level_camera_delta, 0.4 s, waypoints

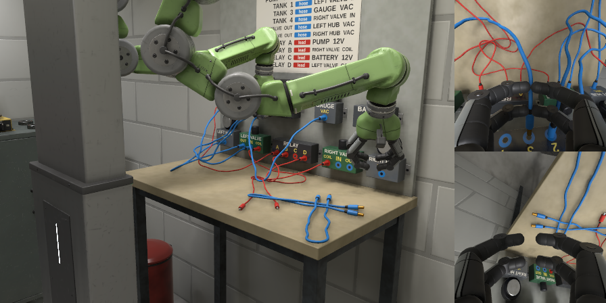R 347 251 990, 8 91 40, -98 0 21, 14, tips 19 -15 131, 18 15 131, -18 15 131, -18 -15 130. L 115 198 1444, -4 99 16, -70 -14 70, 0, tips 19 8 131, 18 -8 132, -18 -9 130, -18 9 130. Base. Camera 395, 0 21 98, 100 0 0

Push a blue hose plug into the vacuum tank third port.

R501501501500500500501t500499500i500500500m500500500r500500500 L502502500500502500500t500491494i500515490m500510494r500490494 B501500500
